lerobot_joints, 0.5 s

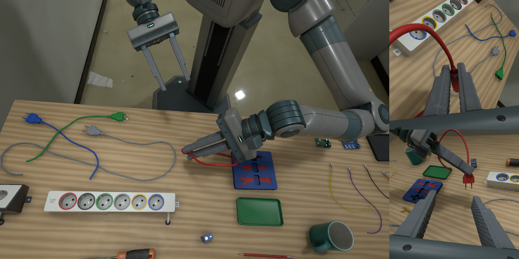R joints 92 24 -100 134 -150 42 90, 460 159 238, 27 84 -48, 82 -46 -34, 60. L joints 17 67 -13 128 77 -58 -132, 558 312 158, 54 -51 -67, -7 -82 57, 13. Torso joints 686. Camera 788 401 729, -45 -19 -87, -63 76 16
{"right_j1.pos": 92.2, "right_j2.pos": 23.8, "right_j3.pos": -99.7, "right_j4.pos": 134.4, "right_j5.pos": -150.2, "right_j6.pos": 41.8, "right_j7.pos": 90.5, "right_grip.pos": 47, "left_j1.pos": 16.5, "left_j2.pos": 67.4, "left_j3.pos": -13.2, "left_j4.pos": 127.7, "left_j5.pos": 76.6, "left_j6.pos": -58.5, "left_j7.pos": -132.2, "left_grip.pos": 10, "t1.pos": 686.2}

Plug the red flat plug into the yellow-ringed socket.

{"right_j1.pos": 92.2, "right_j2.pos": 23.8, "right_j3.pos": -99.7, "right_j4.pos": 134.4, "right_j5.pos": -150.1, "right_j6.pos": 41.8, "right_j7.pos": 90.4, "right_grip.pos": 47, "left_j1.pos": 22.7, "left_j2.pos": 60.4, "left_j3.pos": -22.8, "left_j4.pos": 131.6, "left_j5.pos": 46.0, "left_j6.pos": -67.7, "left_j7.pos": -129.5, "left_grip.pos": 0, "t1.pos": 686.2}
